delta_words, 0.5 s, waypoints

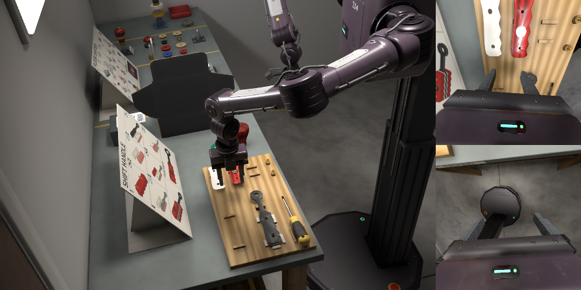R 193 918 1354, 2 98 -17, -25 17 95, 110. L -53 915 980, 0 100 0, 99 0 13, 54. Base. Camera 1851, -6 62 78, 99 10 0

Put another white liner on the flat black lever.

R away 1 tipaway 0 L left 54 down 13 away 73 cw 2 tipleft 1 B500500500
